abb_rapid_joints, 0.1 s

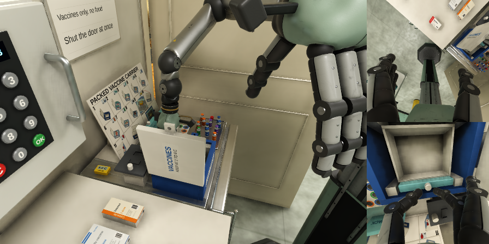R joints 82 71 -113 104 -52 -6 65, 450 -385 119, 9 13 -99, 56 81 16, 21, tips 0 -21 144, 23 83 143, 0 18 146, -23 83 143. L joints 133 23 -96 114 -84 40 -88, 407 61 526, 0 0 -100, 0 -100 0, 126, tips 0 76 145, 23 -74 147, 0 -74 147, -23 -74 147. Torso joints 935. Base. Camera 595 230 665, -26 -78 -57, -95 31 1
T_ROB_R: MoveAbsJ [81.9,70.6,-112.9,104.3,-52.1,-6.4,65.3], vmax, fine, tool0;
T_ROB_R: g_MoveTo 21.5;
T_ROB_R: Set_thumb [0.0,-20.7,144.5];
T_ROB_R: Set_index [23.0,83.2,143.3];
T_ROB_R: Set_middle [0.0,18.5,146.5];
T_ROB_R: Set_ring [-23.0,83.2,143.3];
T_ROB_L: MoveAbsJ [132.7,23.1,-95.5,114.5,-83.9,40.4,-88.4], vmax, fine, tool0;
T_ROB_L: g_MoveTo 126.1;
T_ROB_L: Set_thumb [0.0,75.7,144.9];
T_ROB_L: Set_index [23.0,-74.1,146.5];
T_ROB_L: Set_middle [0.0,-74.1,146.5];
T_ROB_L: Set_ring [-23.0,-74.1,146.5];
Set_torso [934.5];
Set_base [0.0,0.0,0.0];

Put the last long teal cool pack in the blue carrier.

T_ROB_R: MoveAbsJ [83.5,72.7,-111.8,100.0,-55.4,-2.6,60.4], vmax, fine, tool0;
T_ROB_R: g_MoveTo 25.8;
T_ROB_R: Set_thumb [0.0,-22.5,144.5];
T_ROB_R: Set_index [23.0,94.2,136.3];
T_ROB_R: Set_middle [0.0,21.1,146.5];
T_ROB_R: Set_ring [-23.0,94.2,136.3];
T_ROB_L: MoveAbsJ [132.7,23.0,-95.6,114.4,-83.9,40.4,-88.4], vmax, fine, tool0;
Set_base [0.0,0.1,0.0];
